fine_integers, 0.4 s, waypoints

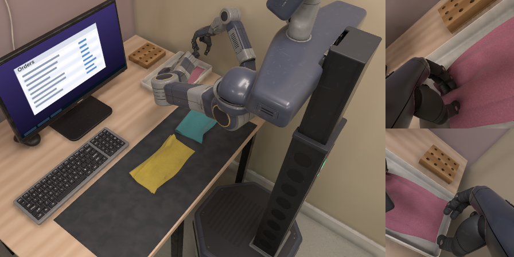R 529 -298 857, 0 5 -100, 100 -1 0, 36, tips 15 21 124, 24 73 126, 7 72 125, -10 40 66, -22 39 59. L 573 -115 739, 1 -3 -100, -100 -4 0, 20, tips 15 -31 123, 23 -67 125, 6 -66 124, -10 -41 60, -22 -40 54. Base. Camera -209 850 1843, 37 -56 -74, -81 -59 4
52910,-29836,85739,-22019,-21865,-503,3615,1494,2129,12432,2363,7263,12552,650,7225,12533,-959,3998,6619,-2158,3936,5922,57334,-11461,73923,22494,-21635,423,2020,1522,-3137,12333,2323,-6703,12510,607,-6611,12438,-1012,-4096,5986,-2165,-4030,5423,0,0,0

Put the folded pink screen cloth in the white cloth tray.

52927,-29819,85657,-22013,-21860,-500,3668,1507,2137,12434,2361,7257,12479,646,7208,12528,-963,4009,6556,-2116,3947,5837,56577,-11657,73549,22482,-21580,293,2371,1554,-2768,12437,2330,-6654,12447,606,-6599,12445,-1012,-4095,6286,-2145,-3976,5781,-6,-1,-4
